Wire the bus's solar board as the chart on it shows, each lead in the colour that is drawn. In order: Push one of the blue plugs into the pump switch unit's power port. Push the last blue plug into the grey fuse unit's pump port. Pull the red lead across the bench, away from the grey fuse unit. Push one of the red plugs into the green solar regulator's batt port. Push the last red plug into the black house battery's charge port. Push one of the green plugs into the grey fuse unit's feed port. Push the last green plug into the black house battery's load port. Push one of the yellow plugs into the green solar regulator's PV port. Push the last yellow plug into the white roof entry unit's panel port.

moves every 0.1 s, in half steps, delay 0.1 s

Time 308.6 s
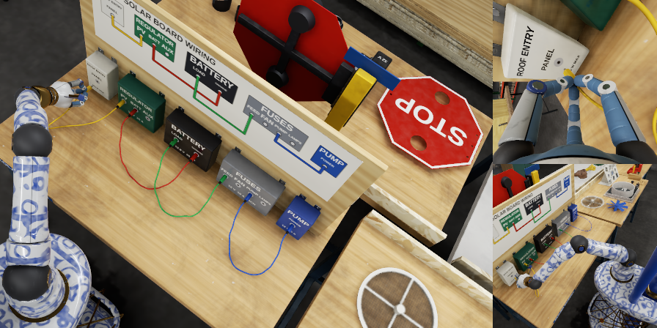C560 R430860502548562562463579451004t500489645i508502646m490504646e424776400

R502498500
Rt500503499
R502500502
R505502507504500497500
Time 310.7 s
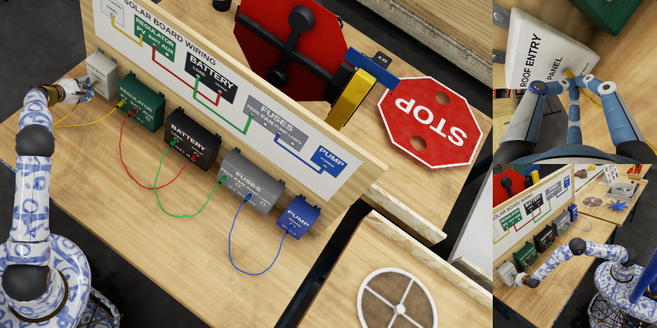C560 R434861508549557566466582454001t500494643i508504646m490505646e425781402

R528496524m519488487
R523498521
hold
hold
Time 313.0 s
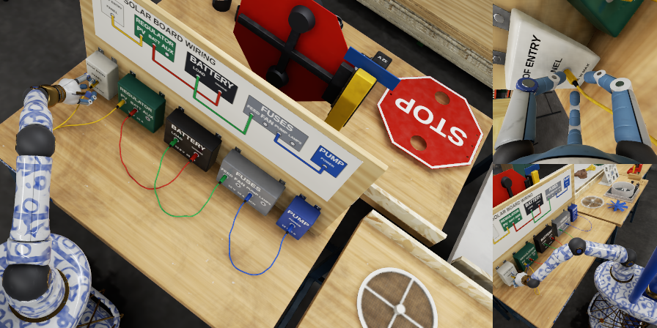C560 R434861508549557566466582455034t500476647i522513647m478512647e424780402

R485484478t500492500i506503500m494504500
R470468458t500489500i509505500m491505500
R459448441
R456436434
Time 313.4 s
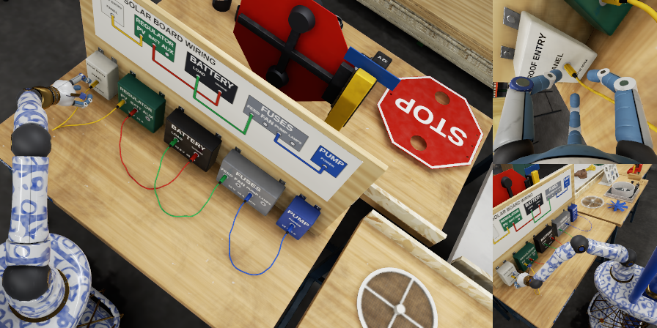C560 R429854500549556566466583455051t500466647i529517647m471517647e423771397

R454434434
R459440441
R467452454
R477466465
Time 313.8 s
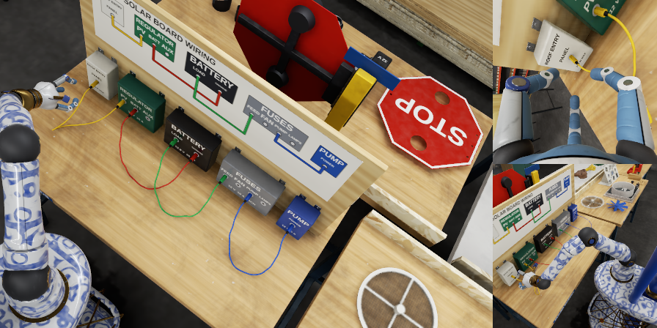C560 R420842488549556567466583455055t500464647i531518647m469518647e420759388

R487482482
hold
hold
R500500500
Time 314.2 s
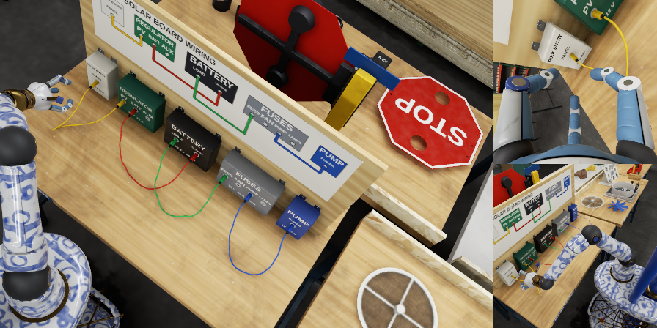C560 R419840486549557566466582455055t500464647i531518647m469518647e420757386

hold
hold
hold
hold
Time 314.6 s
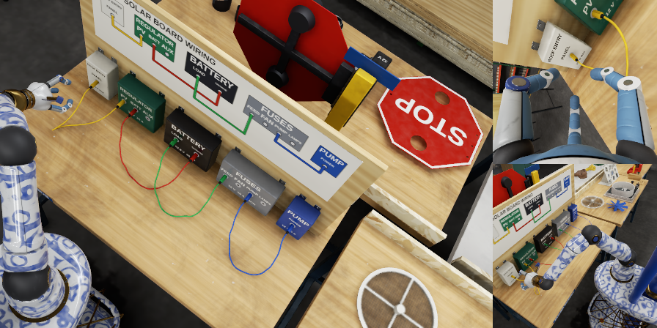C560 R419840485549557566466582455055t500464647i531518647m469518647e420757386

hold
hold
hold
hold
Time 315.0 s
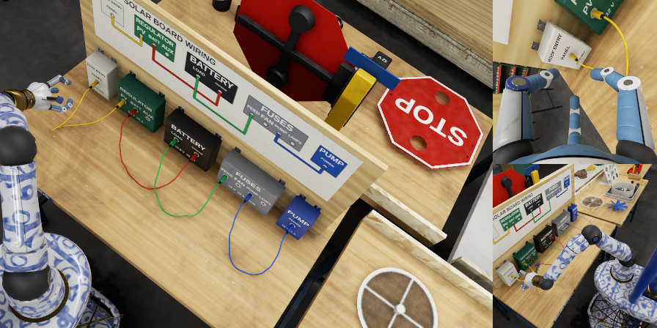C560 R419840485549557566466582455055t500464647i531518647m469518647e420757386

done
